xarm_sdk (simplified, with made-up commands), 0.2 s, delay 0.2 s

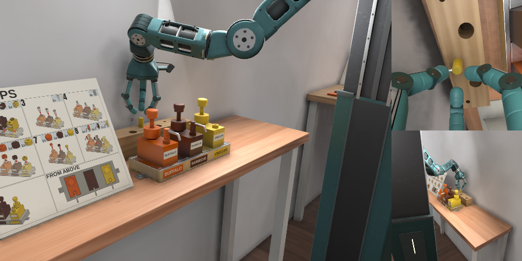R 429 -400 131, 3 -6 -100, 42 91 -4, 25, tips 0 -21 153, 18 10 152, -18 10 152. Base. Camera 801 585 397, -47 -83 -30, -87 48 4
arm.set_servo_cartesian([429.1, -399.7, 130.7, -177.6, 2.9, 155.2])
arm.set_gripper_position(142)
arm.move_thumb(0.0, -20.8, 152.9)
arm.move_index(17.6, 10.1, 152.0)
arm.move_middle(-17.9, 10.4, 152.2)
base.move(0.0, 0.0, 0.0)

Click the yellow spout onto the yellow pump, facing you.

arm.set_servo_cartesian([429.1, -401.8, 126.7, -177.6, 2.8, 159.9])
arm.set_gripper_position(143)
arm.move_index(17.1, 10.2, 151.8)
arm.move_middle(-17.9, 10.7, 152.2)
